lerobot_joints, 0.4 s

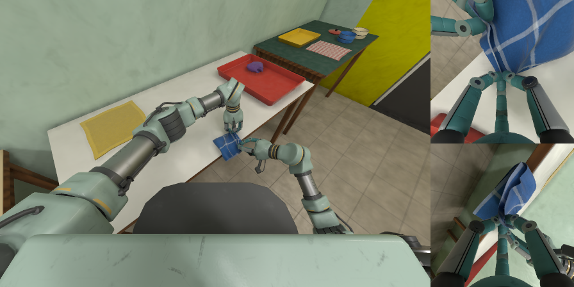R joints 6 24 -10 114 -143 75 125, 486 -128 18, 52 67 -53, 32 42 85, 1, tips 0 -6 148, 7 7 149, -8 5 148. L joints 71 -7 -75 49 -143 100 143, 580 -94 26, 3 -12 -99, -51 85 -12, 0, tips 0 8 148, 4 -3 147, -7 -6 147. Torso joints 334. Base. Head 0 54. Camera 98 -2 588, 58 0 -82, 0 -100 0
{"right_j1.pos": 6.1, "right_j2.pos": 24.4, "right_j3.pos": -9.9, "right_j4.pos": 114.0, "right_j5.pos": -142.7, "right_j6.pos": 74.6, "right_j7.pos": 125.4, "right_grip.pos": 1, "right_thumb_x.pos": 0.0, "right_thumb_y.pos": -5.7, "right_thumb_z.pos": 148.1, "right_index_x.pos": 7.3, "right_index_y.pos": 7.3, "right_index_z.pos": 149.0, "right_middle_x.pos": -8.5, "right_middle_y.pos": 5.4, "right_middle_z.pos": 148.5, "left_j1.pos": 70.9, "left_j2.pos": -7.2, "left_j3.pos": -75.3, "left_j4.pos": 48.5, "left_j5.pos": -143.4, "left_j6.pos": 99.8, "left_j7.pos": 142.9, "left_grip.pos": 0, "left_thumb_x.pos": 0.0, "left_thumb_y.pos": 7.8, "left_thumb_z.pos": 147.9, "left_index_x.pos": 4.1, "left_index_y.pos": -2.7, "left_index_z.pos": 146.9, "left_middle_x.pos": -6.7, "left_middle_y.pos": -5.8, "left_middle_z.pos": 147.1, "t1.pos": 333.7, "forward.pos": 0.0, "left.pos": 0.0, "turn_left.pos": 0.0, "pan.pos": 0.1, "tilt.pos": 54.4}

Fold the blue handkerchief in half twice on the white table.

{"right_j1.pos": 6.2, "right_j2.pos": 24.5, "right_j3.pos": -9.8, "right_j4.pos": 113.5, "right_j5.pos": -142.4, "right_j6.pos": 74.5, "right_j7.pos": 125.0, "right_grip.pos": 0, "right_thumb_x.pos": 0.0, "right_thumb_y.pos": 5.9, "right_thumb_z.pos": 141.9, "right_index_x.pos": -7.3, "right_index_y.pos": -4.3, "right_index_z.pos": 139.6, "right_middle_x.pos": 6.3, "right_middle_y.pos": -4.2, "right_middle_z.pos": 138.8, "left_j1.pos": 70.9, "left_j2.pos": -7.6, "left_j3.pos": -75.3, "left_j4.pos": 47.8, "left_j5.pos": -143.6, "left_j6.pos": 99.2, "left_j7.pos": 142.8, "left_grip.pos": 0, "left_thumb_x.pos": 0.0, "left_thumb_y.pos": -3.5, "left_thumb_z.pos": 141.7, "left_index_x.pos": -7.5, "left_index_y.pos": 4.5, "left_index_z.pos": 139.2, "left_middle_x.pos": 5.4, "left_middle_y.pos": 3.4, "left_middle_z.pos": 138.9, "t1.pos": 333.7, "forward.pos": 0.0, "left.pos": 0.0, "turn_left.pos": 0.0, "pan.pos": 0.1, "tilt.pos": 54.4}
